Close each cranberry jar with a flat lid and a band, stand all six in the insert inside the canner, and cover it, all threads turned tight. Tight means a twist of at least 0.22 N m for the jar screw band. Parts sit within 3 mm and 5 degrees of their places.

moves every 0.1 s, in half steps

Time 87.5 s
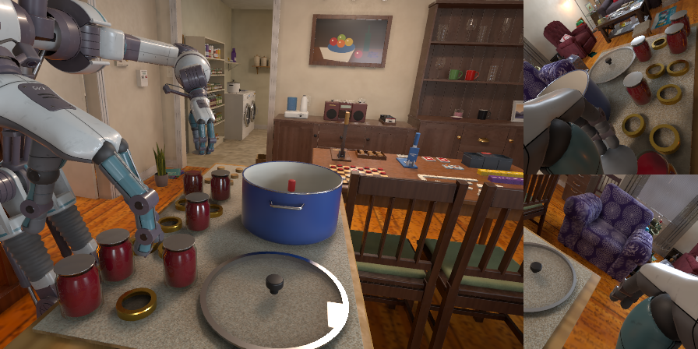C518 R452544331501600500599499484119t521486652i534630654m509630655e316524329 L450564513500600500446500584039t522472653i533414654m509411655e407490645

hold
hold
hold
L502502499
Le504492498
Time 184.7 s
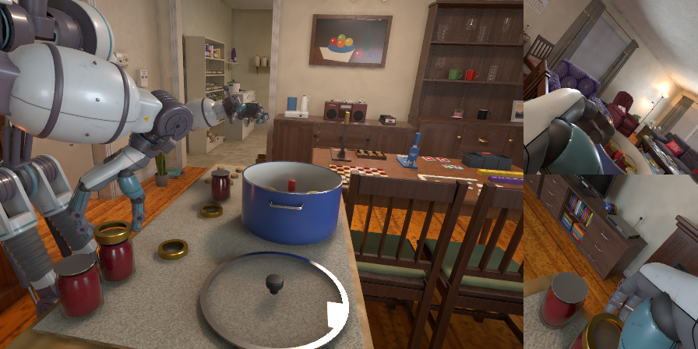C518 R426579394499600499405499469065t521514653i534599654m509599654e377495333 L486545553484525405404517521085t521495653i534390654m509390654e361565627

R499520503e505496502
R501520502
R501516502
hold
hold
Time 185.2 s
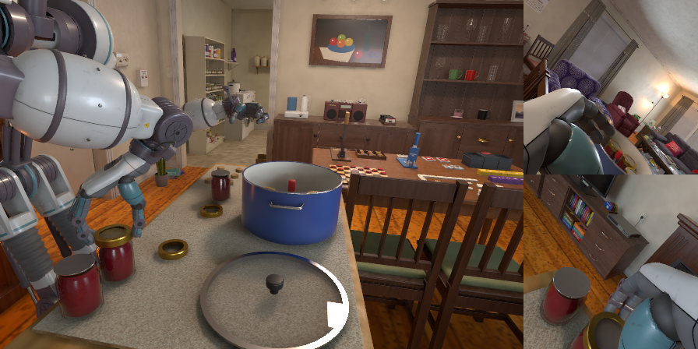C518 R426582395499600499405499469065t521514653i534599654m509599654e378495334 L486545553484525405404517521085t521495653i534390654m509390654e361565627

R501504502501526497500
R501504502499554498500t501515498i499493500m500493499
R501506502500582500500t502526496i499488499m499488498
R502506504502598499500t502533494i498484498m499484497e452500479
R501504502502606499500
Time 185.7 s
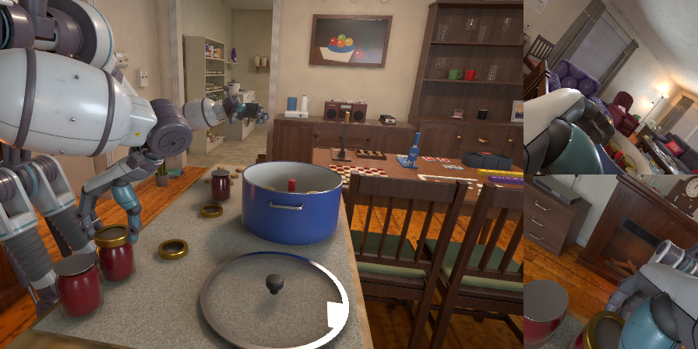C518 R426582395500600499405500531063t522516653i534599654m509598654e371495331 L486545553484525405404517521085t521495653i534390654m509390654e361565627

R501504502502608499500t501533494i498482498m500483497
R501506502502610499500e413494471
R503506501502610499500i498483498
R503506501499610498500
R502506499499610498500
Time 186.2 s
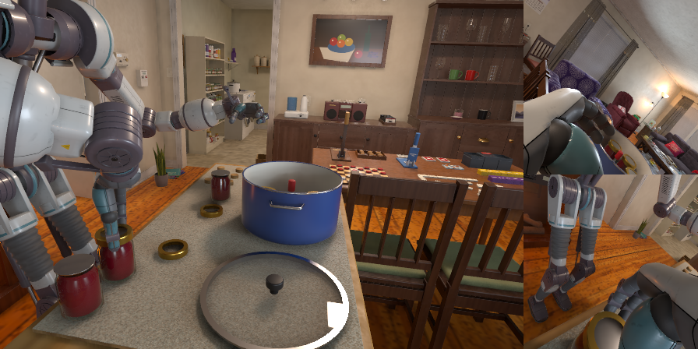C518 R427582396498600499473501596062t521515653i534598654m509598654e349493324 L486545553484525405404517521085t521495653i534390654m509390654e361565627

R504506498501608497500
R503506496501606497500
R501506497501592497500
R501506497499576498500
R502508499499568498500
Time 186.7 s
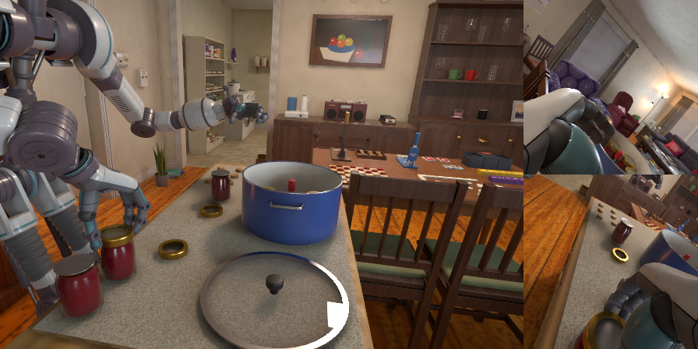C518 R427582395499600500553500585062t521515653i534598654m509598654e326489321 L486544553484525405404517521085t521495653i534390654m509390654e361565627

R502508499499562498500
R501508497499558498500
R501508497497554499500
R501508497498552501500
R501508497498554501500
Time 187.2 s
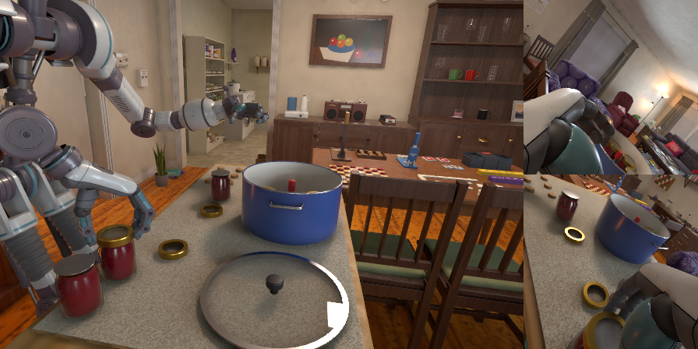C518 R427582395499600501587500549062t521515653i534598654m509598654e318486321 L486544553484525405404517521085t521495653i534390654m509390654e361565627

R501508497500556500500
R501508497499556498500
R501508497498556501500
R501508497498564501500
R503508496498574501500e547518500
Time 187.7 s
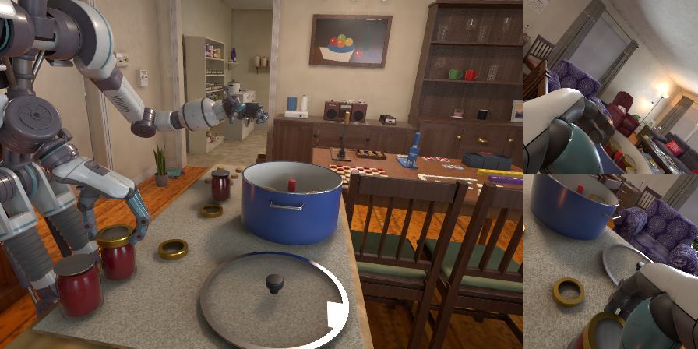C518 R427582395500600502600500497062t521515653i534598654m509598654e320488321 L486544553484525405404517521085t521495653i534390654m509390654e361565627

R503508496498582501500e567524501
R503508496496592502500
R500508496496600502500
R498508496496590502500
R499506498497572504500e593538518
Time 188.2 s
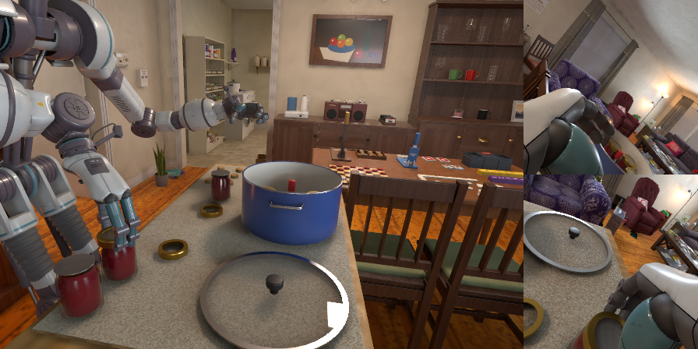C518 R427582395502600501568500427062t521515653i534598654m509598654e340497323 L486545553484525405404517521085t521495653i534390654m509390654e361565627

R499506498497542504500
hold
hold
hold
R516490524500498500500 Lt500501500i500499500m500499500
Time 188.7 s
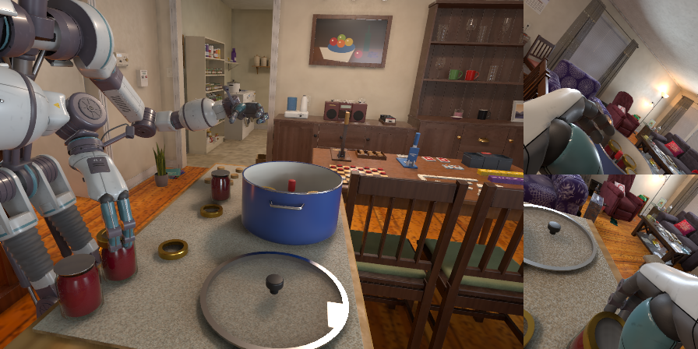C518 R427582395501600500559500419062t521515653i534598654m509598655e348500324 L486544553484525405404517521085t521495653i534390654m509390654e361565627

R535472554502488499500 Lt500502500i500498500m500498500
R552452581505456496500
R557440592505424493500e513474500 L503502496
R556432595506404488500e492462493 L503502465501506502500
R556432595507396486500e485464492 L505502427504516503500
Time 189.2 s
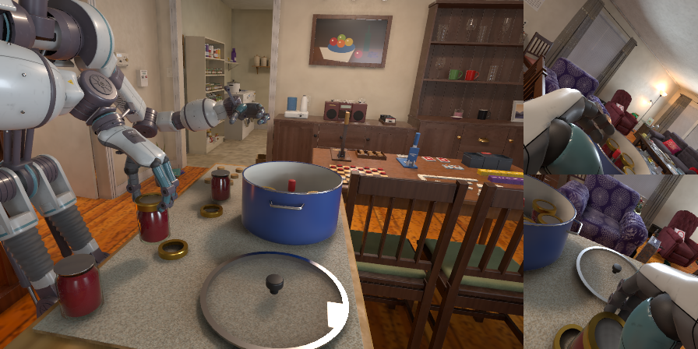C518 R441569417505600504593497464062t521515653i534598654m509598655e356497326 L487545548481525405404516524088t521496653i534388654m509388654e363565627

R556438595507394483500e488472494 L512504390508528507500
R560438593507396481500e503470496 L521504372509538509500
R557442586504406480500e521470503 L523504376509538509500
R551446580504414480500e535470508 L517504388509534509500
R542450573502422481500e546470513 L511502397508532507500
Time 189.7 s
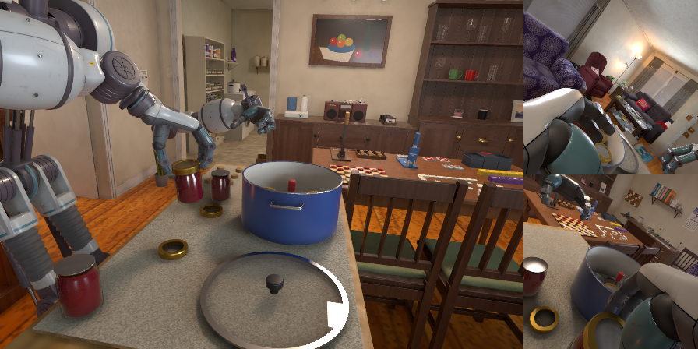C518 R456555440512599512586484548062t521515653i534598654m509598655e361490326 L490546517450529419416506554088t521496653i534388654m509388654e390563617

R536454565500430482500e552468515 L509502407507528505500
R533460560501436484500e559464521 L510502415507526505500
R534462557499440485500e566452526 L509504418507524505500
R534462552499444485500e566454531 L502506421506522504500
R534462552498446486500e564480532 L495508425506522504500
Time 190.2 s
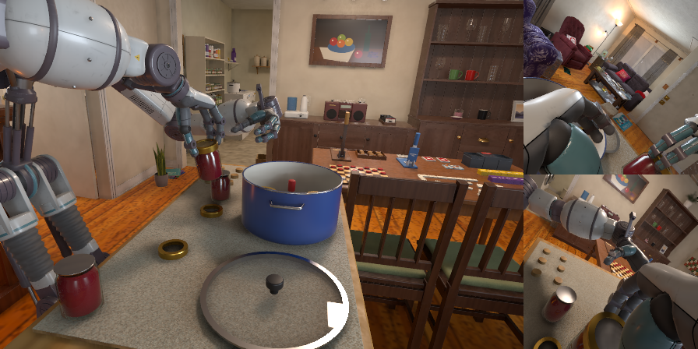C518 R465546456518597517545476586062t521515653i534598654m509598655e377479332 L490547496431530435431499573088t521496653i534388654m509388654e410561600

R531464552497446484500e559524531 L490508427506522504500
R530464554498448486500e561548535 L477512424504518505500
R535460559498458487500 L450522420504512503500
R531462556497470490500 L435528425
R516476534499484494500t504534494 L445522451
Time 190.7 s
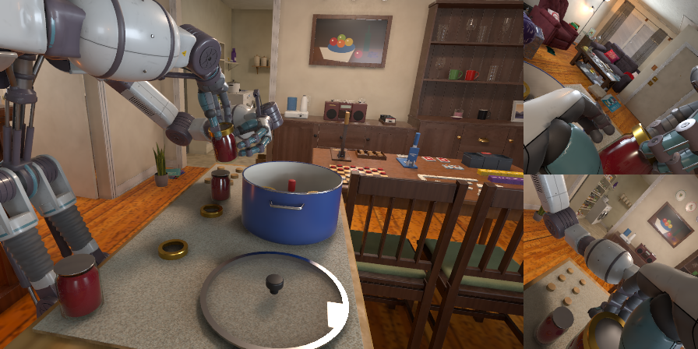C518 R473537469521595521509476597062t521515653i534598654m509598655e394485343 L481551477422530445441495580088t521496653i534388654m509388654e416564589

L467508478
L485504492
hold
hold
hold
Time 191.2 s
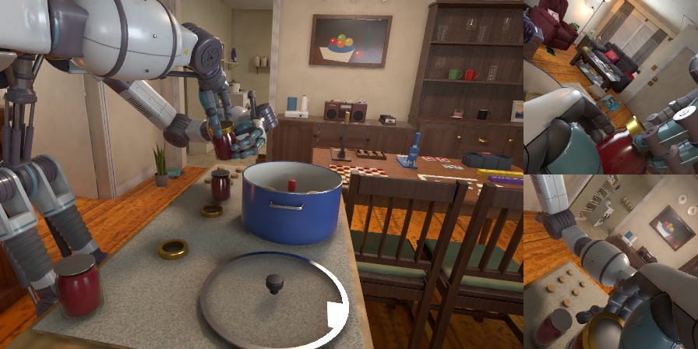C518 R473536470521595522507476597062t522515653i534598654m509598655e395486343 L477553474423530444440495580088t521496653i534388654m509388654e413566589

hold
hold
hold
Rt501534494
R500498500499492498500 L496502497t500495500i500503500m500503500
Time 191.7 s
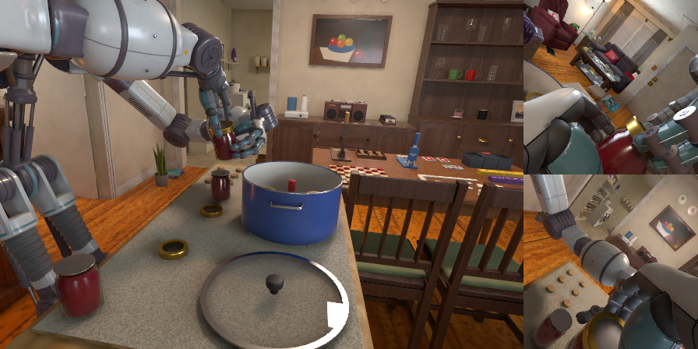C518 R473536470521595522506476597062t522515653i534598654m509598655e395486343 L477553474423530444440495580088t521496653i534388654m509388654e413566589

R498498501495470494500 L489504492t500493500i500506500m500505500
R498498501488444488500e536516529 L482506486
R498498501483422484500 L481508484498500501500t500494500i500506500m500505500
R501496502482408480500e569504560 L482508486t500495500i500506500m501505500
R499500503479402479500 L481508487t500495500i500505500m501505500
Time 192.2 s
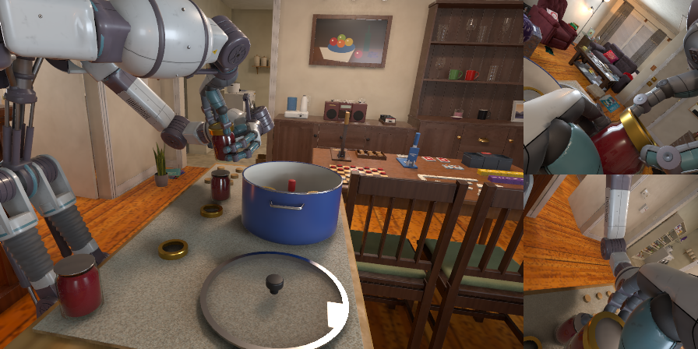C518 R473537470521595523454489588062t522515653i534598654m509598655e405490352 L473554471423530444440495580072t521488653i534396654m509395654e411568588

R498498501479402479500e575482573 L481506487t500496500i500505500m500505500
R496498500479402479500 L481506487498500501500t500496500i500505500m500505500
R497496499477402480500e565468575 L481508487t500496500i500505500m500505500
R497496499476402478500 L486504489t500496500i500505500m500505500
R500496500476402478500e550460567 L490502494t500496500i500505500m500505500
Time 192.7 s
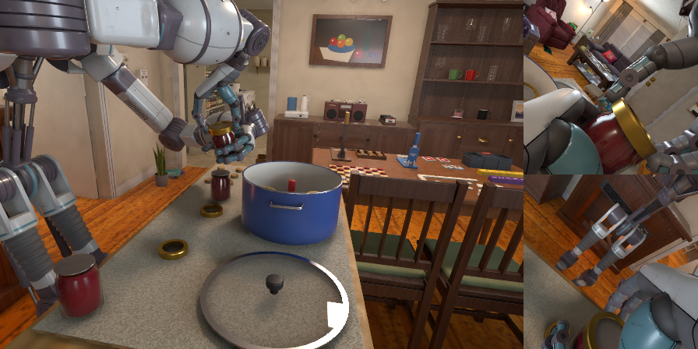C518 R472537470520595523403515519062t522515653i534598654m509598655e422484370 L468556468422529444440496580059t522482653i534404654m509403654e409570588

R499498498476402478500 Lt500496500i500505500m500505500
R499496498477410480500e530448550 L497500499i500505500m500505500
R499496498481424483500e518430538 Lt500496500i500505500m500505500
R499496498487444486500e510440526 Li500505500m500505500
R497498499492472493500 Lt500496500i500505500m500504500
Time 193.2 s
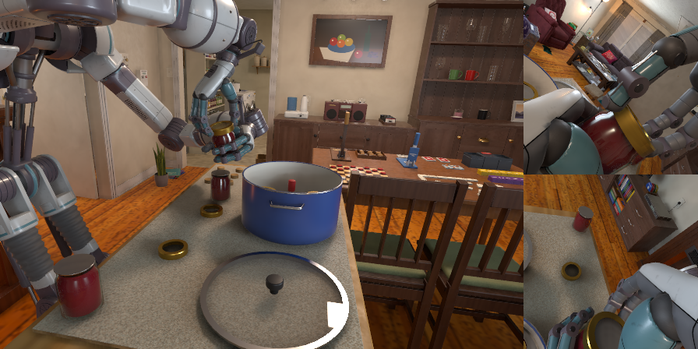C518 R472537470519596522420528447062t522515653i534598654m509598655e428472381 L468556468422529444440496580046t522477653i534411654m509410654e408570587

R499498498496492497500 Lt500496500i500505500m500504500
Lt500501500i500499500m500504500
Lm500504500
Lm500504500
L498500501m500504500
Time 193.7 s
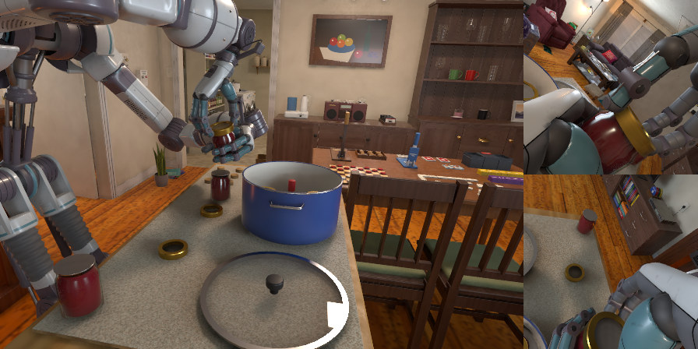C518 R472537470519596521422527444062t521515653i534598654m509598655e429471381 L468556467422529444440496580042t522477653i534412655m509417654e408570587

Lm500504500
Lm500504500
Lm500504500
Lm500504500
Lm500505500
Lm500505500
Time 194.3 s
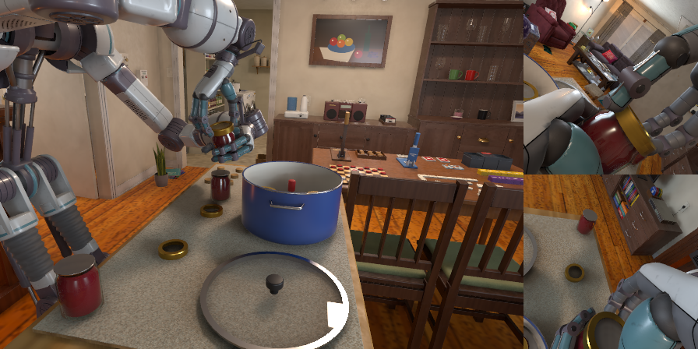C518 R472537470519596521422527444062t521515653i534598654m509598655e429471381 L468556467422529444440496580039t522477653i534412655m509424654e408570588

Lm500505500
R500498500503508501500 L500500500500498500500m500505500
R498498501507530505500 L500500500500494500500m500505500
R498498501512556512500e491518480 L502500499499490498500m500505500
R500498500517578516500 L501500497496488497500t500497500i500501500m500500499
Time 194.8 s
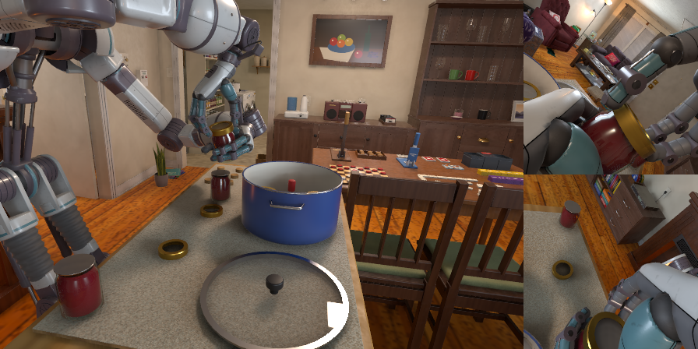C518 R472537470519596521411526463062t521515653i534598654m509598655e428473379 L468556467425529441437496578036t522477653i534412655m509431655e407571589

R500496500518590520500e474530455 L503500496496486497500t500492500i500503500m500501499
R500496500521594521500 L503500496496484497500t501487499i500505499m499502498
R500496500521594521500 L501498497496484497500m499504498
R498498501521594521500 L501500497496484497500m499505498
R499496503523596520500 L503498496496484497500
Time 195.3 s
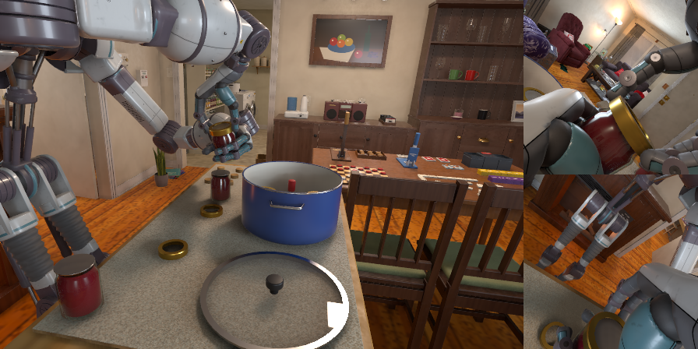C518 R473537470520596521408511537062t521515653i534598654m509598655e419483365 L469556466433529431428500570030t521473653i534415654m509431654e400574591

R498496501523598520500e432526426 L504500498498484496500
R498496501523598520500e427512426 L503500496498486496500
R498496501523596520500 L501500497498486496500
R500498500523592520500e430496438 L501502497496486497500
R500496500521580516500 L502498499496486497500
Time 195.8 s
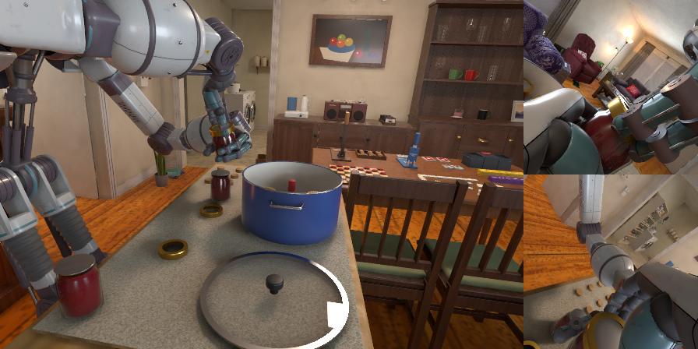C518 R473537470520596520478484596062t521515653i534598654m509598655e401486348 L470556465446528421419505558029t522473653i534416654m509431654e394577593

R501494502517568512500e453470463 L502498499499488498500
R499498503514562511500 L500500500499490498500
R500498500513554509500 L502500499499492498500
R499498498511548510500 L501500497499494498500
R499498498511546508500e484484490 L501500497499492498500e493500508
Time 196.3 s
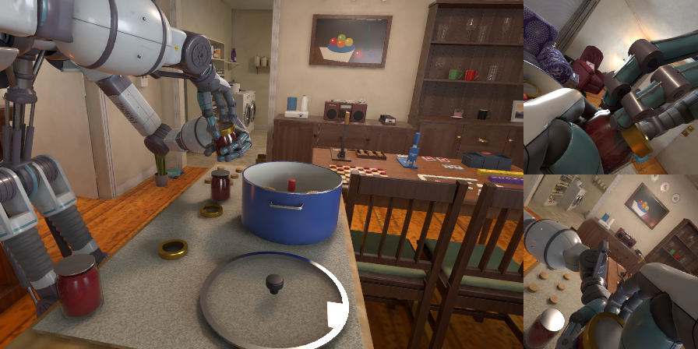C518 R473537470521596521533473591062t521515653i534598654m509598655e393477342 L471556465453528416414507551029t522472653i534415654m508431654e390578594

R498498501511544508500e483522488 L500500500499492498500
R498498501511548508500e484566490 L500500500499492498500
R500498500511554510500e488580494 L501500497498492496500
R502496499511558510500 L501500497498490496500t499492499
R500496500512560512500 L502498499499490498500
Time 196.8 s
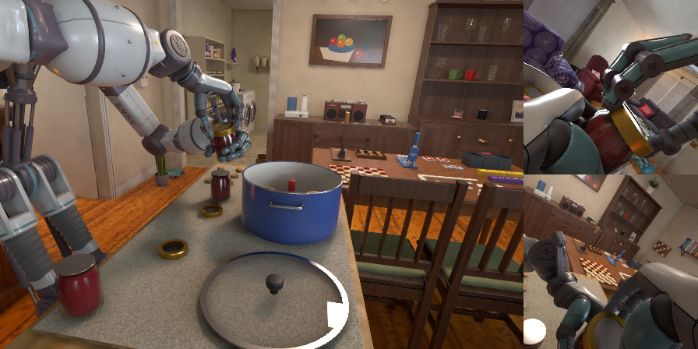C518 R473538470521596521572471563062t521515653i534598654m509598655e390490340 L472556464460527412411510544029t522472653i534415654m508431654e387580595

R500494500513570514500 L503498501498488496500
R500498500514578515500 L503502501498488496500
R500498500517588516500e554540547 L502502499496486497500
R501496497518592518500 L504498498496484495500
R499498498515584517500 L503498501497486495500
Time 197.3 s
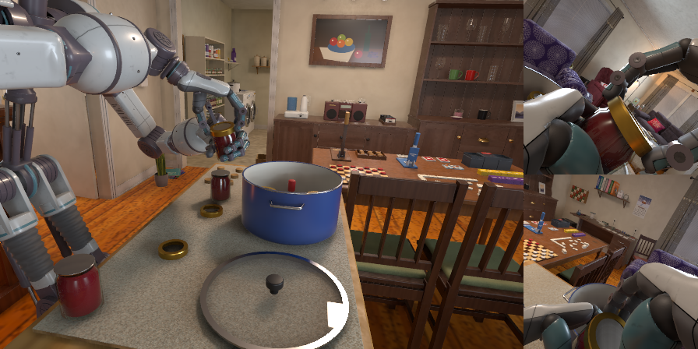C518 R474537470521595522598479496062t517515653i535598654m509598655e399501349 L473556464471526408406513533028t521471653i534415654m508432653e382582595

R499498498510568515500e565518562 L504500503498488496500
R499496498504542509500t509534494i496484498m500483496 Li499503500m500502500
hold
R496498497496506502500
hold
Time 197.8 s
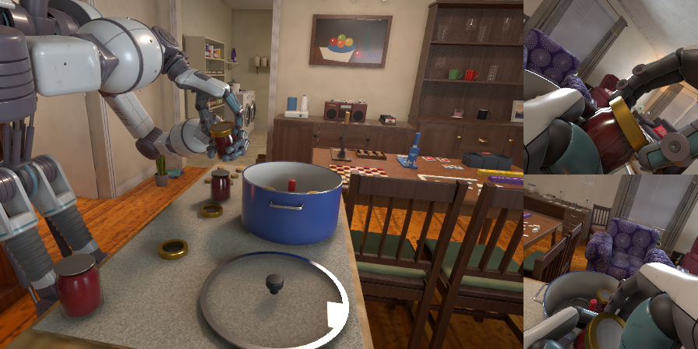C518 R473537469521596520593487464062t518515653i534598655m509599655e408504357 L474556464475526407405514529028t521471653i533415654m508432654e381583594

Rt509534494 L498500501
Lt501494499i500502500
R500496500 L501500502t500498500i500501500m500501500
L501502502t500501500i500499500m500499500
R499494498 L501504502
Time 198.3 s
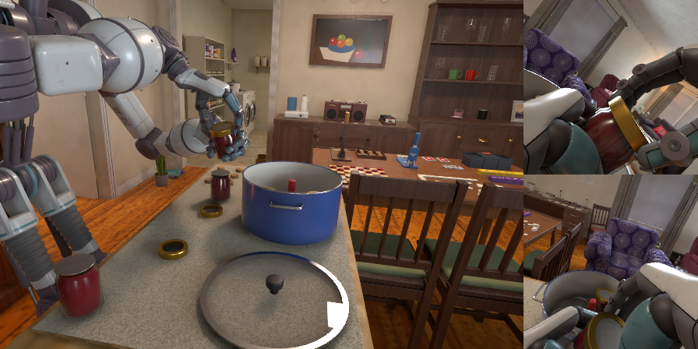C518 R473537469521596519593487464063t521515653i534598655m509598655e408504357 L474556464475526407405514529030t521473653i533414654m509431654e381583594

R498492496 Li500499500m500499500
R496476495 L501506502t499500500i500499500m500499500
R492460493 L501510502t499502500i500497500m500497500
R488440488e497464488 L502514504t500506500i500493500m500491499
R489428485e497456488 L502516504t500510500i500488500m500483499
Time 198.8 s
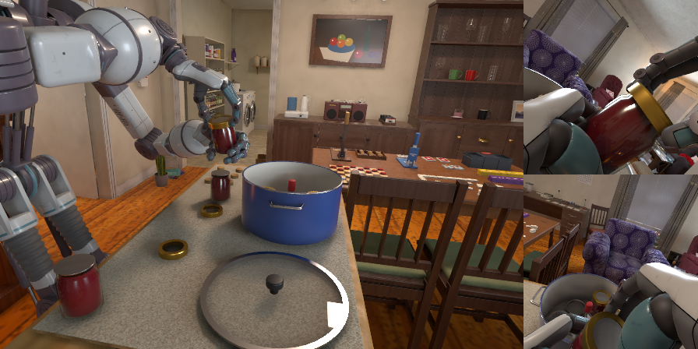C518 R472530468521596519592487464063t524515654i533599655m509597655e408501356 L474558465476526406405514528038t521476653i533410654m509426654e379583594

R513426496498498501500t501534493e509456500 L502512504t501512500i500487500m500480500
R547434511496490502500e523462516 L503512505t501511500i500488500m500479501
R588452531487468502500e531462523 L511500532t500510500i500490500m500482500
R612470544481444502500e532466529 L519486567t500510500i500490500m500485500
R623488550478430504500e534472535 L523476600500498500500t500509500i500491500m500488500
